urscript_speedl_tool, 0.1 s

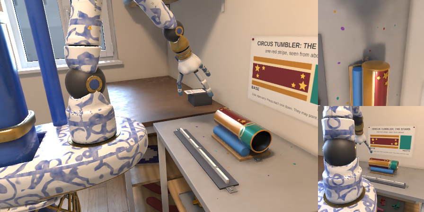R 149 224 887, 40 88 28, 91 -33 -25, 142, tips 0 -82 146, 71 41 147, -71 41 147. Base. Camera 429, -2 32 95, 100 6 0

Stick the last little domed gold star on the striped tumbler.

halt
